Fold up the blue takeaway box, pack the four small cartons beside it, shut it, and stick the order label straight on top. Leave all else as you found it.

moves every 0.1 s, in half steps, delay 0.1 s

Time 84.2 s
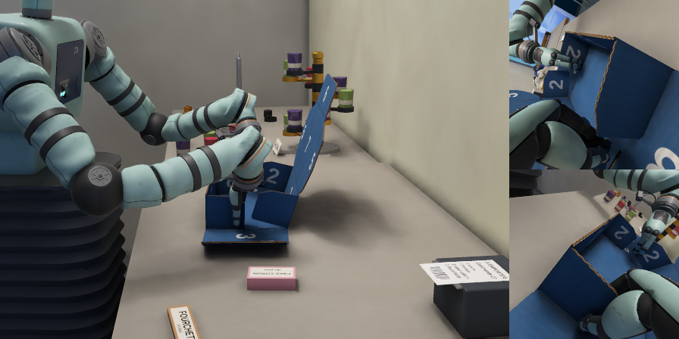C514 R489604579489599501503500600000t513536604i518545605m507546605e432569522 L501601641533594499502500600000t513465604i518456605m506456604e430578701

L487522500501500476500
L488512502499500464500e440534490
L491508502499500467500e447530490
L494508502500500479500t507468480m498510495e465518493
Rt506533480m497485491 L498506501501500489500
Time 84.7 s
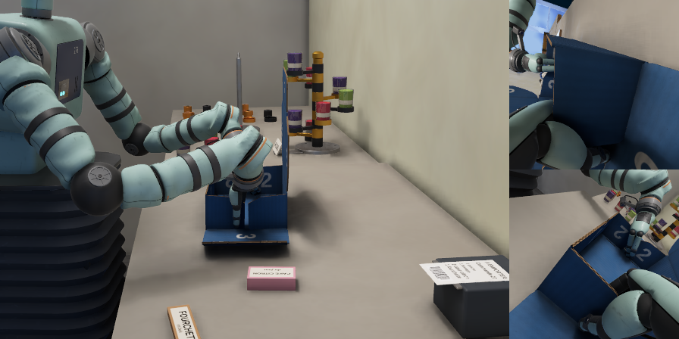C514 R489604579489599501503500600000t513536604i518545605m507546605e432569522 L499605641553585498502501600000t513465604i518456605m506456604e418585700

L498506501
Lt508468480m500509495
hold
Rt505526487i498483492m500488494 Li498524486m501508496
Rt502509497i499494498m500496498
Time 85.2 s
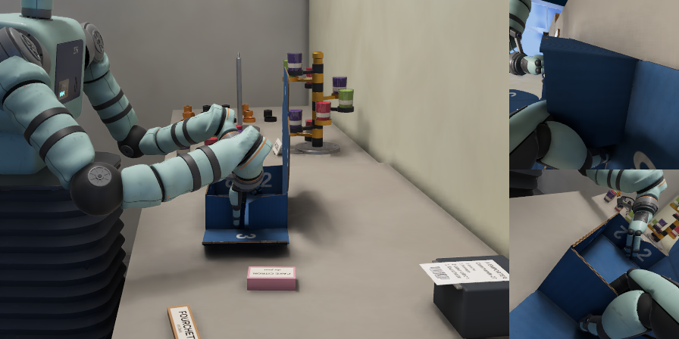C514 R489604579489599501503500600000t513536604i518545605m504546605e432569522 L499605641557582499502500600000t513465604i518456605m502456604e416586699

R499502498t500499500i500501500m500501500
R499498496i500501500
R499492496499500498500t500499500i500502500m499502500
R499472496499500493500t500499500i500502500m500502500
R499448496500498484500t500494499i500505499m500506499
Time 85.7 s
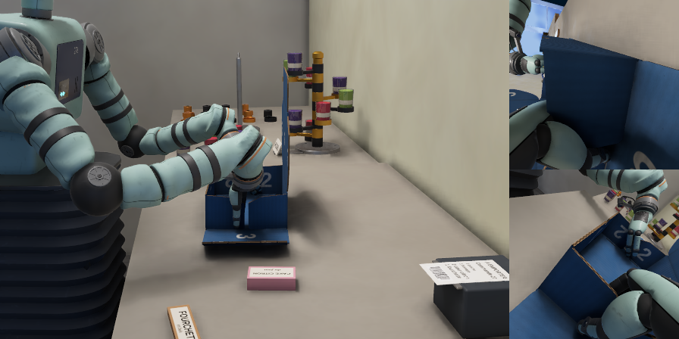C514 R489604578490599500503500600002t513533605i518547606m505548606e432569521 L499605641557582499502500600000t513465604i517456605m502456604e416586699

R501430492500498482500t500487499i500511499m500510500e498486478
R502422480501502483500t500483500i500515500m499514500e497482474
R503442453509514498500t500481500i500518500m499516500
R504468424517526517500t500484500i500514500m499514500
R505490400524534532500t500490500
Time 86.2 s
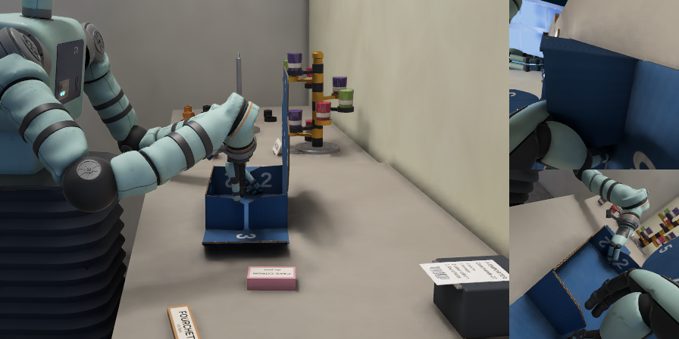C514 R490588573501600503507497600031t513518605i518562605m504562606e430564513 L499605641557582499502500600000t513465604i517456605m502456604e416585699

R503502388528538539500
R500510385528540542500e470486465
R499518386526542543500e475490474 Lt507468481
R497532393526542543500
R493544404526540541500
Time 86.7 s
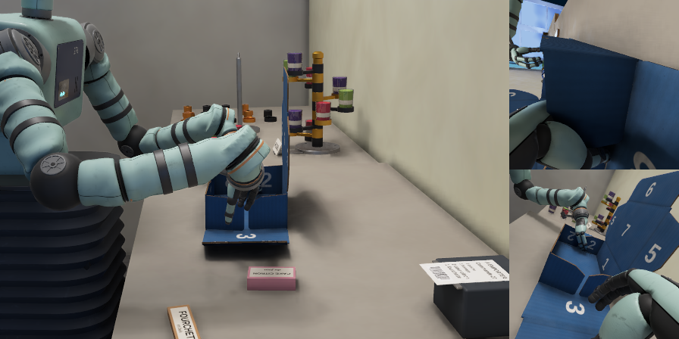C514 R490588546475593529541483590050t513508605i518570605m504571605e422560502 L499605641557582499502500600000t513465604i517456605m502456604e416586699

R491560430521534535500
R492568460516526528500
R496556485510516518500
R497536500
R498516504498502501500
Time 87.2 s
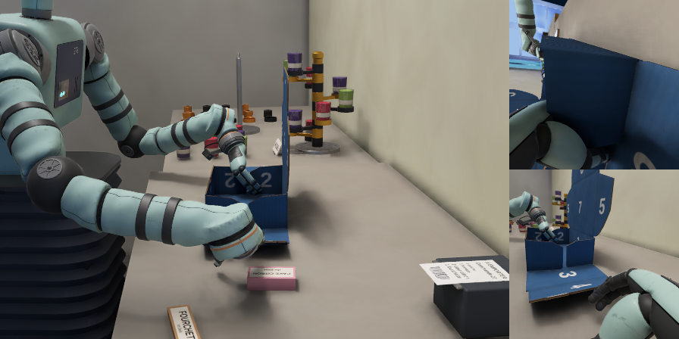C514 R488603527461572558573485567050t513508605i518570605m504571605e421562503 L499605641557582499502500600000t513465604i517456605m502456604e416586699

hold
hold
R499498517t499500500
R499498533497500500500
R499498555494498500500
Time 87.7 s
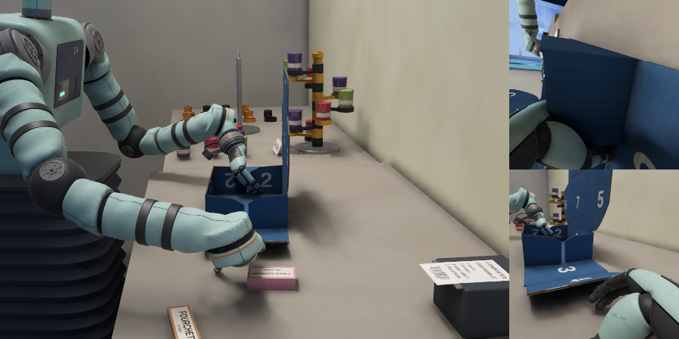C514 R488605528461572558574486566050t513508605i518570605m504571605e421563504 L499605641557582499502500600000t513465604i517456605m502456604e416586699

R501496572496498498500
R501492572502498496500t498500500
R500484565509496492500
R500470550521492482500t499500500
R503456534531488471500t501500500
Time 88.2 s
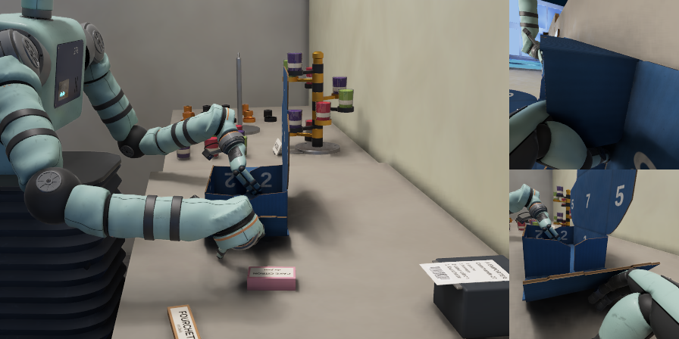C514 R488604545462573557571484568051t512508605i518570605m504571605e418567506 L499605641557582499502500600000t513465604i517456605m502456604e416586699

R502450537529484463500
R503448547521482456500i500501501
R505452559510480453500i500502501 Lt506468481m502507497
R505456569501480452500i500503501
R505460574491480455500i500502500
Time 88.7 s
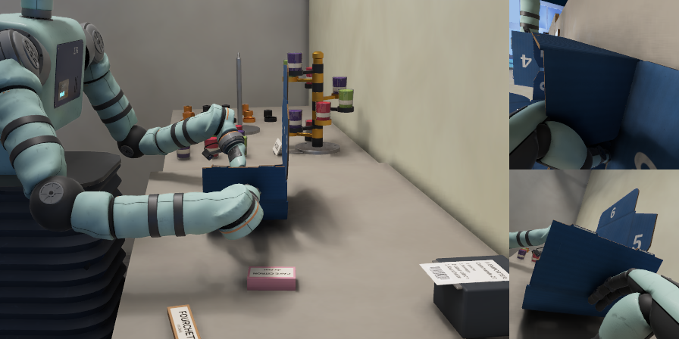C514 R490592557478571567548448571050t513508605i518570606m504570605e419572512 L499605641557582498502500600000t513465604i517456605m502456604e416586700

R505466574481482459500
R507478570472482463500
R506490566467480470500
R505506559464482478500
R505522553462484482500i500507500
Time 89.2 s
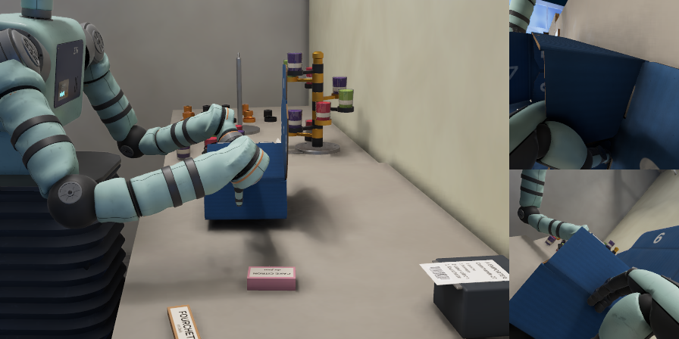C514 R492585573494585552517449585047t513508605i517567606m504568605e425572518 L499604641557582499502500600000t514466604i517456605m504457604e416586700

R505532543465488490500i500509500m500508501
R501536533471492496500i500511499m499509501 Lt502467480i498525485m500502498
R500548521473496499500i500514500m499512502
R499556514473498502500i500515499m499514502e508508522 Li499524487m500505497
R499558511475500505500i500514499m499513503
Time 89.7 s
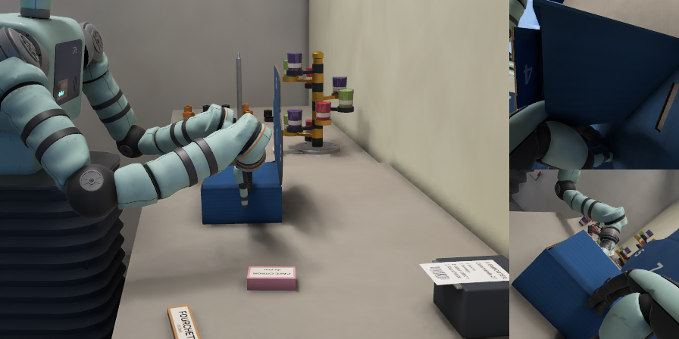C514 R493590582502597524501476597045t513508605i518565605m504564603e431570521 L499605642558581500501499600000t518468605i517456605m504461602e415586700

R505496503503500500500t500502500i500509499 L504502502500500500500
Ri501506500m499517503
Ri500502500m499512501
R497498505i500497501
Ri500496500
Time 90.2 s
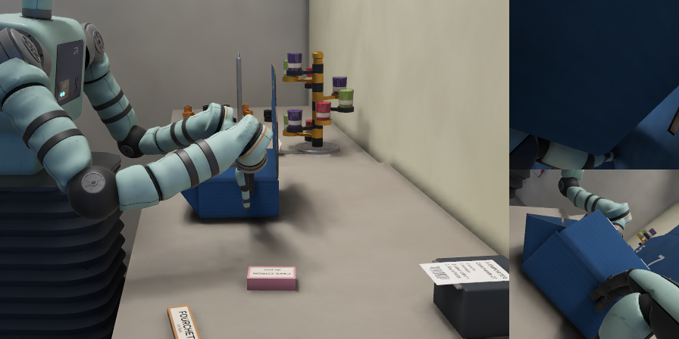C514 R494591582503597524500476597052t513509605i518577605m503570606e431570522 L499604643558582502499498600000t519468605i517456605m504463601e415586700

Ri500494501m500509500
Ri500494500m500509499
hold
hold
R500500494
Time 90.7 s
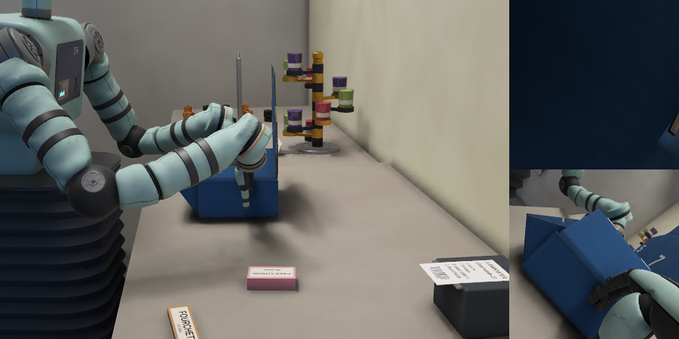C514 R494591582503597523500477597048t513510605i518570605m503569606e431570522 L499604643558581502500498600000t519468605i517456605m504463601e415586700

R501498486 L499506496497504503500
R504498471 L498506494495504504500
R505498456m500504499 L498504494
R504498449m500501499 L499502493497502503500
R503496448m500498500 L496502493495504504500
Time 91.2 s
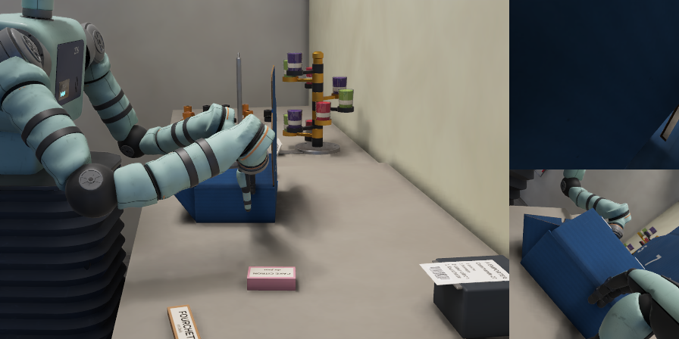C514 R495591576503597522500478597051t513510605i518569605m503577606e430569519 L499605642557582501501499600000t518467604i517456605m504462602e416585700

R502494443m500497500 L496502495
R498492439m500496500 L497502497497502503500t501467480m500505496
R497490432m500495500
R494486427m500495500 L499502498498500504500
R480480426496502501500 L500502500500500506500
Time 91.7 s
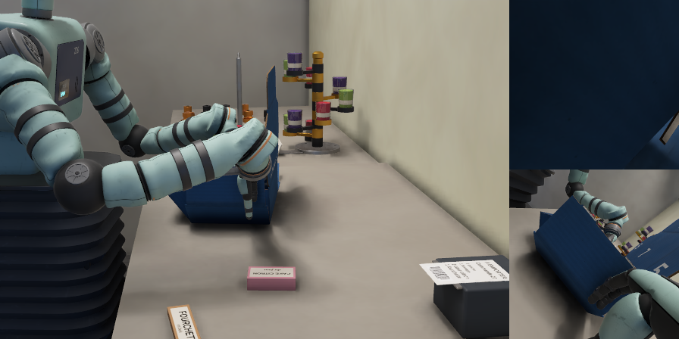C514 R496590559503597523500477597049t513510605i518569605m503573605e428565511 L498605641555584498502501600000t517466604i517456605m503461602e417585700

R465474430492502499500 L500502500499502508500
R443472448489502499500 L500502500499502511500
R422476469489502499500e434492456 L501502502499500514500
R407480492489502499500e424498462 L500502503499500514500
R402484511487502497500e423496468 L498502501500500513500
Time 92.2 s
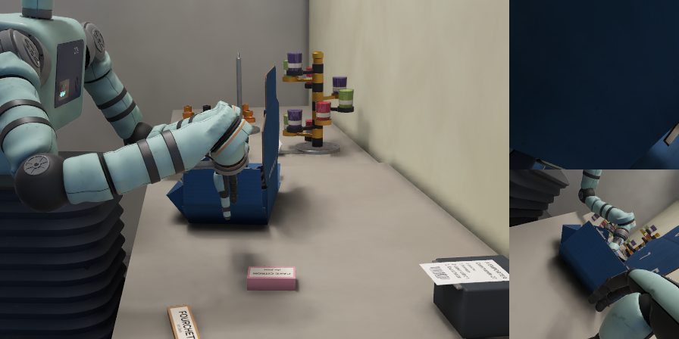C514 R484584543504599515502485599047t513510605i518569605m503570605e415560498 L498605641547588498502501600000t517466604i517456606m503461601e420583700

R406490534487502497500e434498477 L498502501501500510500
R412494553489502499500e450502487 L500502500498500507500t502468481i499524486
R418498567490502501500e466506494
R424498569490502501500e479506500
R441498554492502499500e490506503
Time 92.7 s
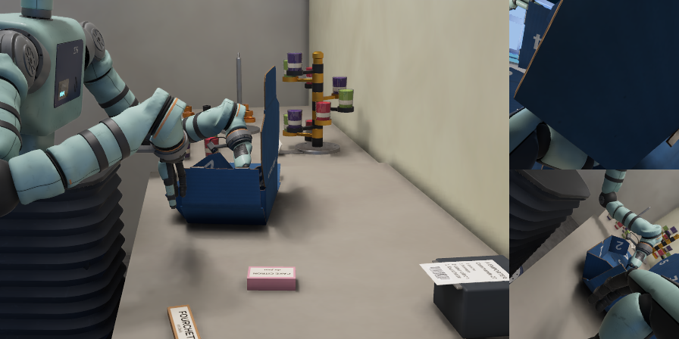C514 R459582552507600503504497600047t513510605i518569605m503569605e398560492 L498605641541591498502502600000t517466604i517456606m503461601e423582700

R461496538494500500500
R481498521
R494498508
hold
hold
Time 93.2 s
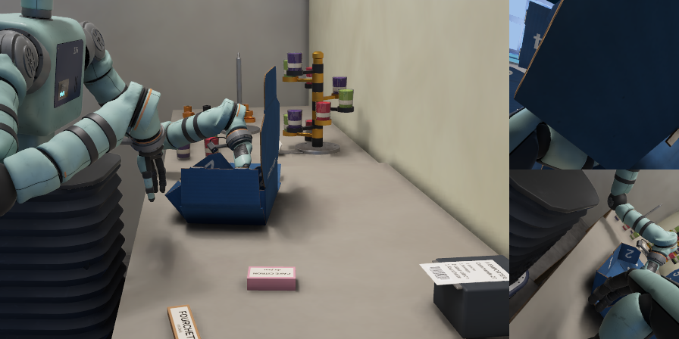C514 R450582561508600498505501600047t513510605i518569605m503569605e397560492 L498605640541591498502502600000t517465604i517456606m503461601e423582700

R494500518501502507500
R487504540502504514500 L497500503
R477510566502504522500e543518524 L497498505500502503500
R471514590505506527500e556528539 L495496507501502504500
R474514600504506523500e561536551 L495498512502504509500
